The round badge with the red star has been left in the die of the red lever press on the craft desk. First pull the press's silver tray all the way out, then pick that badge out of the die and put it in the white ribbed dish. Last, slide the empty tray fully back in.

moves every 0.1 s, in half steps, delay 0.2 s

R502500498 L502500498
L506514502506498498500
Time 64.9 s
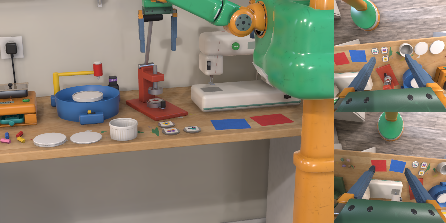C518 R577579666500600500402500480080e627527670 L495586652501600500402501479080e499533601

L509536512514492497500
L513560527520488495500
L514578543526486495500
L515584559530486495500
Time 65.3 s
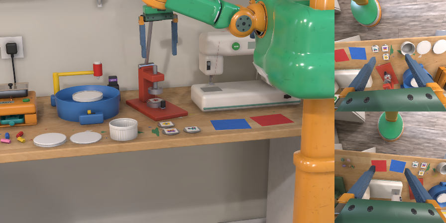C518 R577579666500600500402500480080e627527670 L496592654503600507403504475080e497537600

L515580569530486497500e489586513
L510574575526486501500e497610526
L506572580524486503500e508614538
L506566588524488507500e520598549
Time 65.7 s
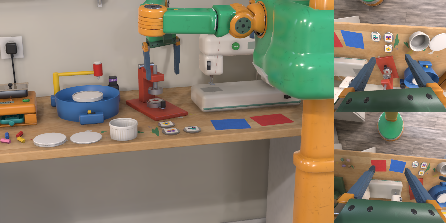C518 R577579666500600500402500480080e627527670 L499611667503596527407513467080e493555599

R504500498 L504562588522488509500
L504558588517488511500
L504554590517488515500
L504552590515488517500
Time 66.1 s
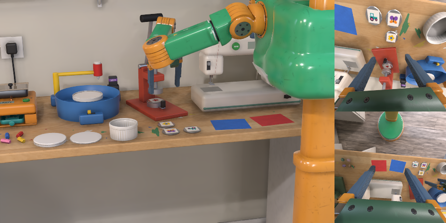C518 R577579666500600500402500480080e627527670 L500625687496591542409514461080e497577610

L503548592513488521500
L504538580509490522500
L505526560507492520500
L504514536505494514500
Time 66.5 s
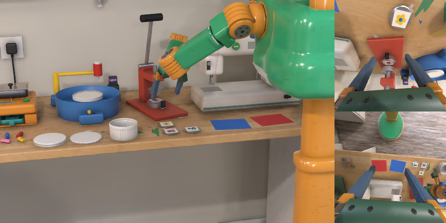C518 R577579666500600500402500480080e627527670 L501637708481585549411506455080e507588625

hold
hold
hold
hold
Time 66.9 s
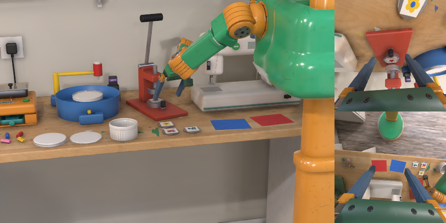C518 R577579666500600500402500480080e627527670 L501639715473582550412500452080e514590633

hold
hold
L504498496
hold
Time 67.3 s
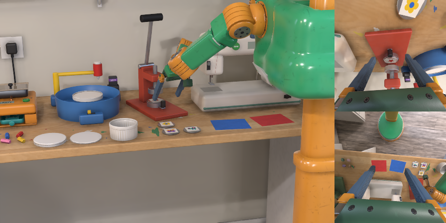C518 R577579666500600500402500480080e627527670 L501640715473582550412500452080e514590633

hold
hold
L498512508500500500460
L493524518500502500460
L491528520500502500468
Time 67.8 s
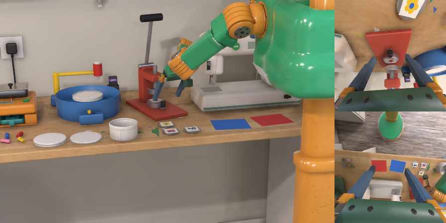C518 R577579666500600500402500480080e627527670 L501640714473582550412500452080e514591633

L491526520
L493524516
L495520512
L500510506
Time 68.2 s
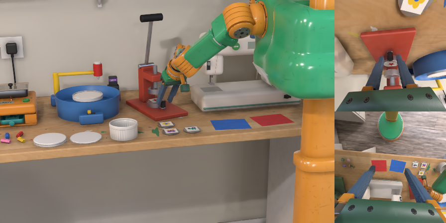C518 R577579666500600500402500480080e627527670 L499646719473582550412500453034e518590638

hold
hold
L502498498500500500466
hold
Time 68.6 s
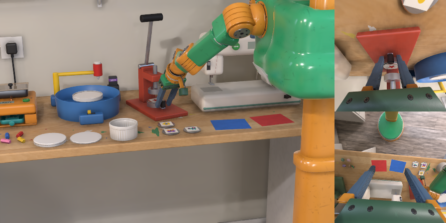C518 R577579666500600500402500480080e627527670 L498649721473582551412500453034e520589640

hold
hold
L504498494
L513498477
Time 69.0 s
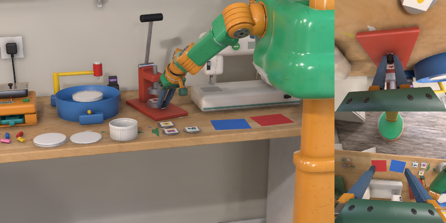C518 R577579666500600500402500480080e627527670 L498649721473582550412500453017e520589641

L526496455
L533496440
L535496436
L533496442500502500500
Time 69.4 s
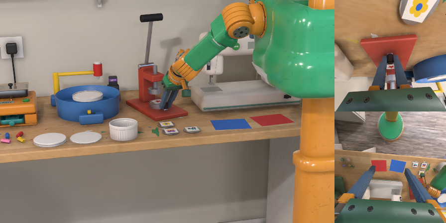C518 R577579666500600499402500480080e627527670 L501649715473582550412500452017e518592635

L526496451
L517496471
L509496486
hold
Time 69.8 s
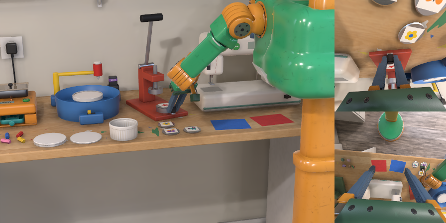C518 R577579666500600500402500480080e627527670 L507649704473582551412500453017e514596624

hold
L504496494500500500513
hold
hold
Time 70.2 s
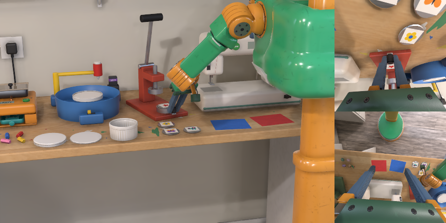C518 R577579666500600500402500480080e627527670 L507649704473582551412500453018e513596623

hold
L500500502498500500533
L496488508
L491474518
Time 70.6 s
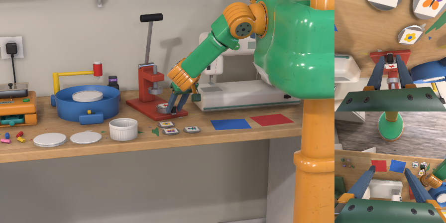C518 R577579666500600500402500480080e627527670 L507648703473582551412500453041e513596623

L484470533
L480474545
L480486541
L486494531
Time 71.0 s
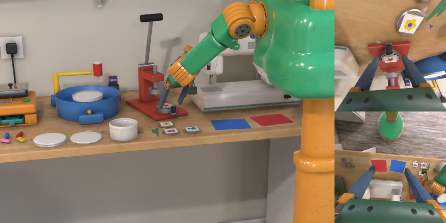C518 R577579666500600500402500480080e627527670 L504643709473582550412500453063e514594627

L493496516
hold
hold
hold
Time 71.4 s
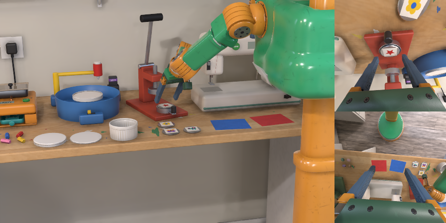C518 R577579666500600500402500480080e627527670 L501642715473582550412500453063e516591634

L498512504
L496524510
L498522506
L502512500
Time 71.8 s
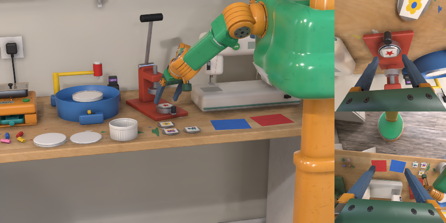C518 R577579666500600500402500480080e627527670 L500644716473582550412500453063e516591634

L502504498
hold
hold
hold
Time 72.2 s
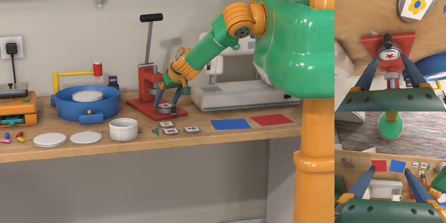C518 R577579666500600500402500480080e627527670 L500647717473582551412500453064e518592635

L502500498500502500460
L502500498500502500460
L502500498500500500460
L502500498500500500490
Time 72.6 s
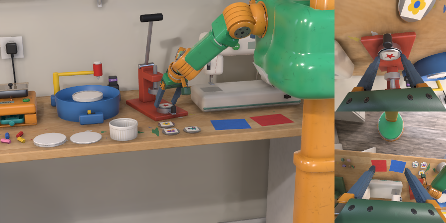C518 R577579666500600500402500480080e627527670 L500647717473582551412500453057e517592635

L502500498500500500490
L502500498500500500490
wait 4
L500478494
L497456488498500500500
L482442467494498500500e465478484
L467440444486498499500
L454462424476498499500
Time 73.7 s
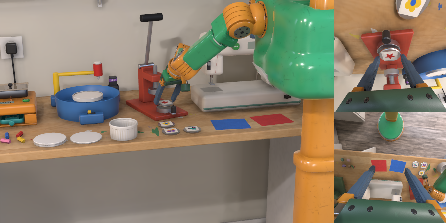C518 R577579666500600500402500480080e627527670 L499642716473582550412500453057e515591634

L444488411468496498500
L441502407464494498500
L443504405464494498500
L443504405464494498500
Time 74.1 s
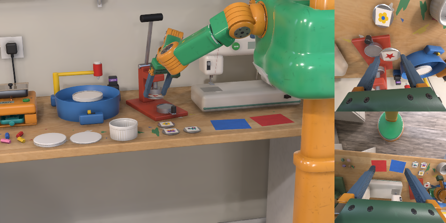C518 R577579666500600500402500480080e627527670 L490634700473589536412493452057e506585628

L443504403464494498500
L443502403464496498500
L445502407464496498500
L456500424470496501500
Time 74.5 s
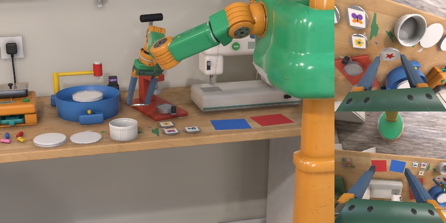C518 R577579666500600500402500480080e627527670 L476636680474596510414482452057e502580623

L469498444478496501500
L486498469
hold
L502500496
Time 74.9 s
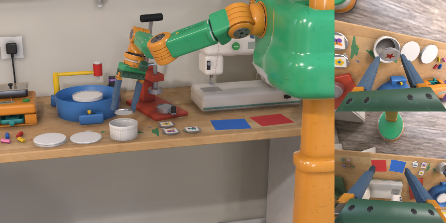C518 R577579666500600500402500480080e627527670 L466636664476596489415473455057e500577623

hold
L502502498
L500520498
L498542498
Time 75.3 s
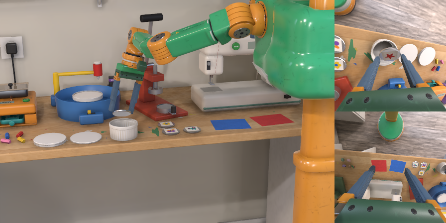C518 R577579666500600500402500480080e627527670 L465636662476596488415473455057e500577622

L498548500
L502542500
L502522498
L502504498500500500500
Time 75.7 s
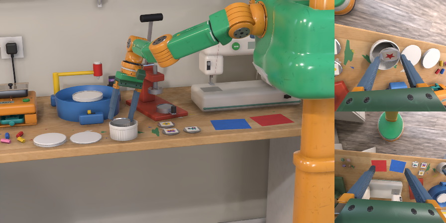C518 R577579666500600500402500480080e627527670 L465644662476596487415473455057e502580624

L502500498
L502500498
L502500498500500500510
L502500498500500500505
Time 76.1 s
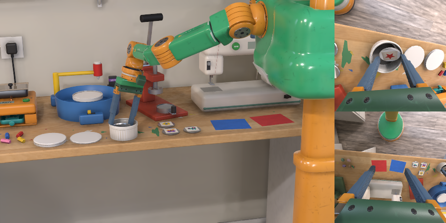C518 R577579666500600500402500480080e627527670 L465647662476596487415473455057e503581625

L504496498
L504472498
L510450502504500500500
L535452520514502501500
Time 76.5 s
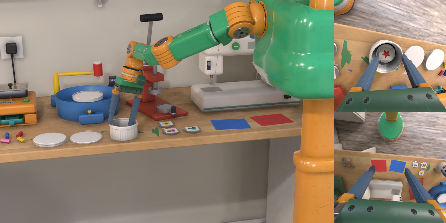C518 R577579666500600500402500480080e627527670 L465647662476596487415472455062e502581625

L564464535524504503500
L582484544530504503500
L590500549534504502460e499512474
L592508553536504500460e503516480
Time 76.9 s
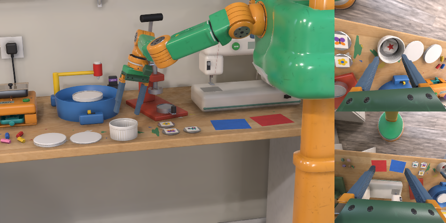C518 R577579666500600500402500480080e627527670 L472637667474596497415476454062e500579619

L592508553536506498460
L594508553536506500475
L593508555536506500500
L587512556534506500500
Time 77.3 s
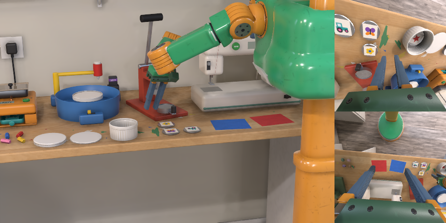C518 R577579666500600500402500480080e627527670 L491638679472593523414486452018e500583614

L577520558532504500500
L548530548522502499500
L516534535512502499500
L503522518
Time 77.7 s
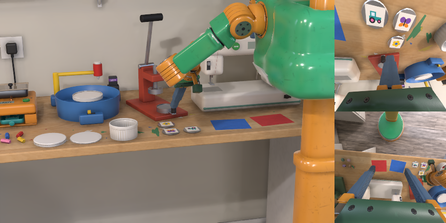C518 R577579666500600500402500480080e627527670 L509641691472584546412497452000e507592616

L502506504502502500500
hold
hold
L495506518
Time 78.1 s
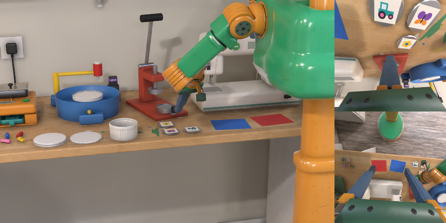C518 R577579666500600500402500480080e627527670 L511646696473582551412500453000e510595618

L486514535500498500500
L482510543
L478502549
L473498551
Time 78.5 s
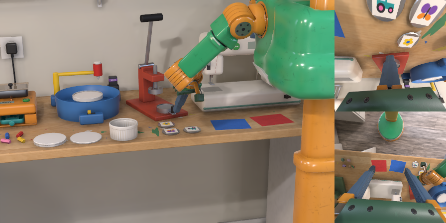C518 R577579666500600500402500480080e627527670 L509648700473582550412500453000e512595621

L473498551
L476498545
L482498537
L491498522
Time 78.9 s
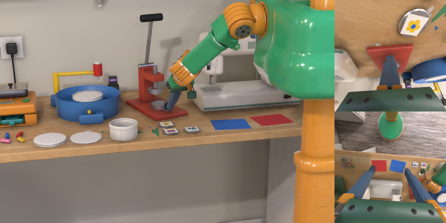C518 R577579666500600500402500480080e627527670 L503648711473582550412500453000e515594630

hold
hold
hold
L507486486500500500540
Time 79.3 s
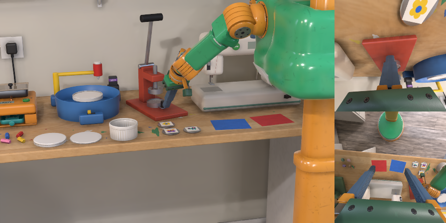C518 R578579666500600500402500480080e627527670 L501648716473582550412500453000e517592635

L516470469500500500540
L524450457500500500540
L526434453500500500540
L522440461500500500528e473486479
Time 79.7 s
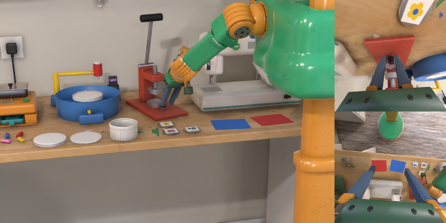C518 R577579666500600499402500480080e627527670 L502645713473582550412500453034e515592632

L515458473
L509480484
hold
hold
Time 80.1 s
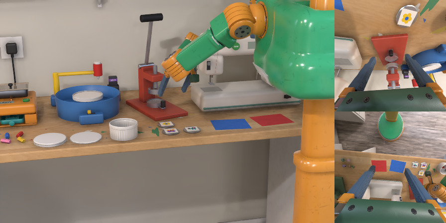C518 R577579666500600500402500480080e627527670 L506632706473582551412500453080e509590626

hold
hold
hold
L502498498
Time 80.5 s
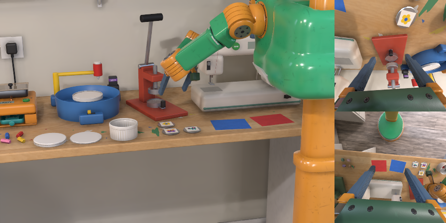C518 R577579666500600500402500480080e627527670 L507632705473582551412500453080e509590626

hold
hold
hold
hold
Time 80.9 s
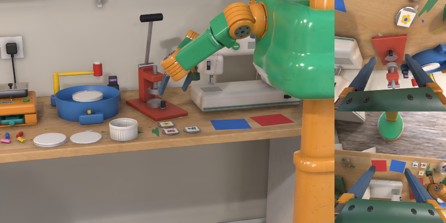C518 R577579666500600500402500480080e627527670 L507632705473582551412500453080e509590626

hold
hold
hold
hold
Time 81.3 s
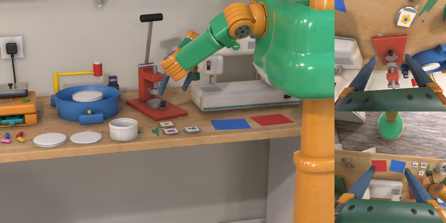C518 R577579666500600500402500480080e627527670 L507632705473582551412500453080e509590626

hold
hold
hold
hold
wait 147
done
